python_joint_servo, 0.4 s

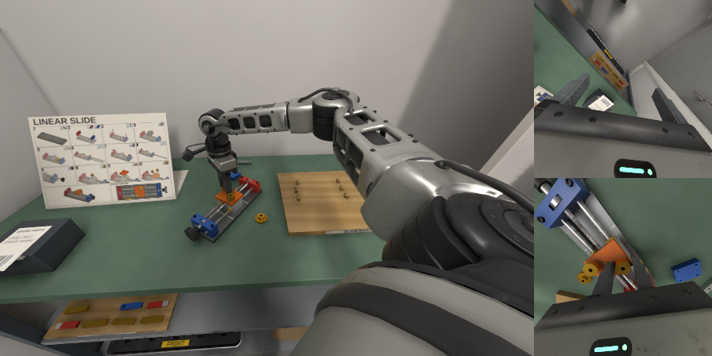R joints 98 43 -106 78 -82 81 -50, 527 -270 79, -1 0 -100, 99 -12 -1, 32. L joints -35 134 53 95 125 -94 38, 420 262 301, 0 0 -100, 0 100 0, 110. Torso joints 433. Base. Head -43 36. Camera 104 -60 442, 59 -55 -59, -68 -73 0
right.servo_j([1.703, 0.746, -1.851, 1.354, -1.428, 1.413, -0.865])
right.gripper.move(0.032)
left.servo_j([-0.609, 2.337, 0.918, 1.664, 2.189, -1.640, 0.666])
left.gripper.move(0.110)
torso.move(0.433)
base.move(0.000, 0.000, 0.000)
head.move(-0.749, 0.628)

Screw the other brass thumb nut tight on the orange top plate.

right.servo_j([1.695, 0.752, -1.843, 1.361, -1.439, 1.408, -1.474])
right.gripper.move(0.001)
left.servo_j([-0.611, 2.335, 0.917, 1.668, 2.186, -1.635, 0.668])
torso.move(0.435)
